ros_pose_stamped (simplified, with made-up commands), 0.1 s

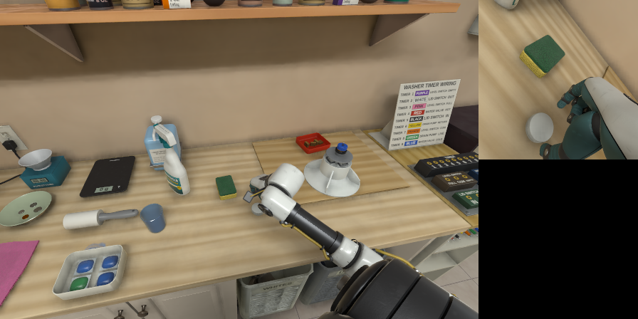R 411 -385 947, -1 -5 -100, 99 -15 0, 39, tips 15 10 125, 15 84 125, 6 44 74, -10 40 66, -21 39 59. Base. Head -35 40. Camera 62 -55 1537, 63 -44 -65, -57 -82 0
pose: {position: {x: 0.4106, y: -0.3845, z: 0.9465}, orientation: {x: 0.757, y: 0.653, z: -0.020, w: 0.018}}
gripper: {position: 0.0388}
thumb: {thumb_x: 0.0147, thumb_y: 0.0100, thumb_z: 0.1247}
index: {index_x: 0.0148, index_y: 0.0839, index_z: 0.1255}
middle: {middle_x: 0.0063, middle_y: 0.0436, middle_z: 0.0740}
ring: {ring_x: -0.0098, ring_y: 0.0403, ring_z: 0.0658}
little: {little_x: -0.0214, little_y: 0.0394, little_z: 0.0594}
base: {forward: 0.0000, left: 0.0000, turn_left: 0.000}
head: {pan: -0.611, tilt: 0.697}

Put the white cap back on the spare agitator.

pose: {position: {x: 0.4106, y: -0.3832, z: 0.9438}, orientation: {x: 0.769, y: 0.640, z: -0.001, w: 0.000}}
thumb: {thumb_x: 0.0147, thumb_y: 0.0096, thumb_z: 0.1248}
index: {index_x: 0.0148, index_y: 0.0841, index_z: 0.1255}
middle: {middle_x: 0.0064, middle_y: 0.0436, middle_z: 0.0739}
ring: {ring_x: -0.0099, ring_y: 0.0401, ring_z: 0.0656}
little: {little_x: -0.0210, little_y: 0.0394, little_z: 0.0593}
base: {forward: 0.0000, left: 0.0001, turn_left: 0.000}
